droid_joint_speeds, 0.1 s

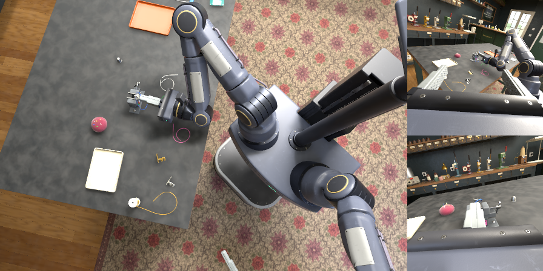R joints 90 45 54 147 0 -109 138, 310 -505 83, 50 -87 0, -86 -50 -8, 0. L joints 5 41 9 75 58 89 74, 509 22 235, -24 -97 -7, -96 23 13, 110. Torso joints 446. Camera 374 -132 960, -14 -14 -98, -72 69 1

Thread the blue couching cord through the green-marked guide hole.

[-0.01, 0.02, -0.02, 0.01, -0.01, -0.02, 0.00, 0.86, 0.00, 0.00, 0.00, 0.00, 0.00, 0.00, 0.00, 0.00, 0.000]
